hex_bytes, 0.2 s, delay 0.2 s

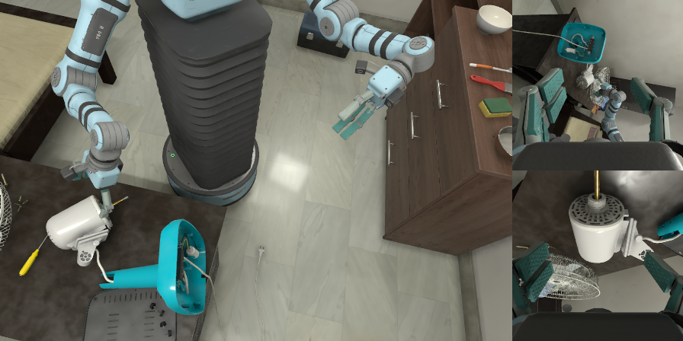R -359 800 339, -41 88 -24, 59 6 -80, 117. L 247 568 439, -71 38 -60, -28 -93 -26, 88. Camera 966, 7 88 48, 100 -9 0

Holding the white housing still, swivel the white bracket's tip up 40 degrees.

7FB7F68877BB8DB83707080080080080080080044C
